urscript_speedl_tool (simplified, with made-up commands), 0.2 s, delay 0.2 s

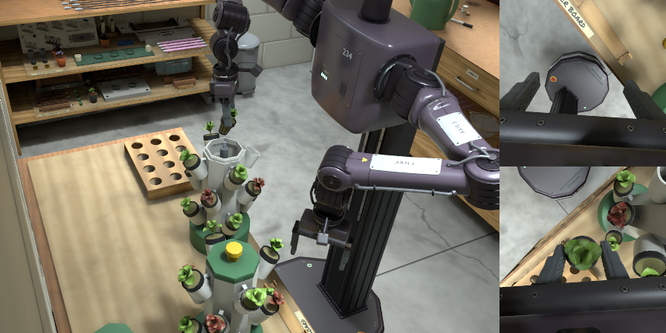R 9 826 1263, 13 98 -12, -15 -10 -98, 44. L 240 950 875, 0 100 0, -94 0 34, 110. Base. Camera 1138, 5 62 78, 100 -8 0

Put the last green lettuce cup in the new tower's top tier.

right: speedl(in_tool([0.112, 0.142, -0.076, 0.17, -0.20, -0.68]), a=5)
right: rq_move(163)
left: speedl(in_tool([0.000, 0.000, 0.000, 0.00, 0.00, 0.00]), a=5)
left: rq_move(1)
set_base([0.000, 0.000, 0.00])
